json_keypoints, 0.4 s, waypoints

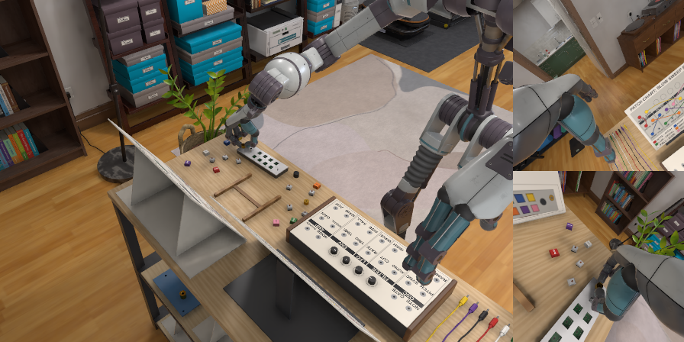R 625 -362 23, -8 18 -98, 46 -87 -19, 3, tips 24 41 133, 27 72 135, 9 55 79. L 771 487 483, 0 0 -100, -100 0 0, 119, tips 22 14 152, 30 -130 154, 6 -130 154. Base. Camera 1186 668 936, -38 -65 -66, -86 52 -1
{"right": {"points": [635.1, -382.8, 140.9, 620.2, -351.8, 25.3, 630.6, -371.5, 20.9], "thumb": [23.5, 40.7, 132.9], "index": [27.2, 72.3, 135.2], "middle": [8.9, 55.3, 78.8]}, "left": {"points": [770.6, 487.4, 603.3, 701.1, 487.4, 483.3, 840.1, 487.2, 483.3], "thumb": [21.5, 13.5, 151.9], "index": [29.9, -129.7, 153.6], "middle": [5.8, -130.2, 154.5]}, "base": [0.0, 0.0, 0.000]}

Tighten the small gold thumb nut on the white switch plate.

{"right": {"points": [640.6, -379.8, 140.0, 619.2, -352.0, 24.6, 634.3, -371.0, 19.9], "thumb": [23.5, 39.7, 132.9], "index": [27.9, 73.5, 135.2], "middle": [8.9, 55.4, 78.7]}, "left": {"points": [770.7, 487.4, 602.9, 701.2, 487.4, 482.9, 840.2, 487.3, 482.9]}, "base": [0.0, 0.1, 0.000]}
